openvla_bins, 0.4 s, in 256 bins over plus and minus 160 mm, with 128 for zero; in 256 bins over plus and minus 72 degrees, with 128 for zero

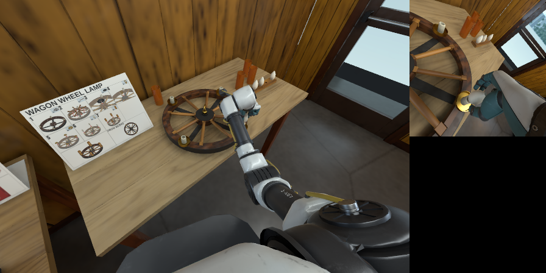R 196 -90 821, 2 64 76, 55 -65 53, 38, tips 14 20 124, 24 73 125, 6 73 125, -10 40 62, -21 39 58. Base. Camera 1503, 0 -62 -78

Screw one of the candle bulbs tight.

128 128 128 127 75 64 101 128 128 128 128 128 128 128 128 128 128 128 130 128 128 128 128 128 128
